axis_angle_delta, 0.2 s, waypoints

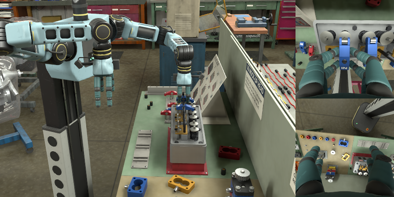R 330 -291 399, 0 0 -100, -44 90 0, 112, tips 19 -66 131, 19 66 131, -19 66 131, -19 -66 131. L 452 177 214, -1 0 -100, 34 -94 0, 16, tips 19 16 131, 19 -17 131, -19 -17 130, -19 15 130. Base. Camera 896 -1171 831, -39 83 -40, 91 41 -2

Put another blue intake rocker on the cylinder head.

right position: 0.0 0.0 0.0; rotation: -0.94 -0.33 -0.02 0.1; thumb: 0.0 0.0 0.0; index: 0.0 0.0 0.0; middle: 0.0 0.0 0.0; ring: 0.0 0.0 0.0
left position: 0.0 0.0 -1.2; rotation: -0.20 -0.97 0.12 0.2; gripper: 0.1; thumb: 0.0 -1.5 -0.6; index: 0.0 2.4 -1.2; middle: 0.0 2.3 -1.1; ring: 0.0 -2.2 -1.0
base: 0.0 0.0 0.0
